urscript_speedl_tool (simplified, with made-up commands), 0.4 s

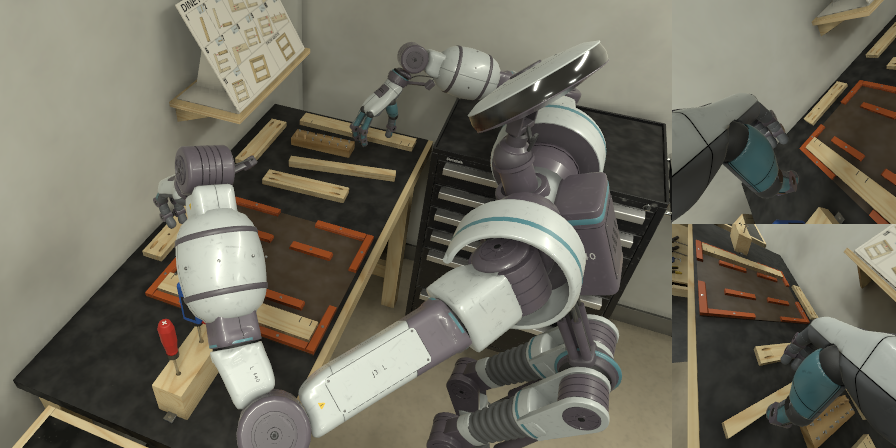R 150 987 1515, 0 100 0, -89 0 -46, 69, tips 21 14 153, 30 103 155, 6 103 155. L -279 822 906, -1 100 1, 73 1 -68, 50, tips 22 -26 153, 30 -94 154, 6 -99 154. Base. Camera 1154, 2 66 75, 100 -3 0

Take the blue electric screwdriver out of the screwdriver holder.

right: speedl(in_tool([0.000, 0.000, 0.000, 0.00, 0.00, 0.00]), a=5)
right: rq_move(107)
right: set_thumb([0.000, 0.000, 0.000])
right: set_index([0.000, 0.000, 0.000])
right: set_middle([0.000, 0.000, 0.000])
left: speedl(in_tool([-0.129, 0.155, 0.031, -0.01, 0.00, -0.69]), a=5)
left: rq_move(113)
left: set_thumb([0.000, 0.000, 0.000])
left: set_index([0.000, 0.000, 0.000])
left: set_middle([0.000, 0.000, 0.000])
set_base([0.000, 0.000, 0.000])
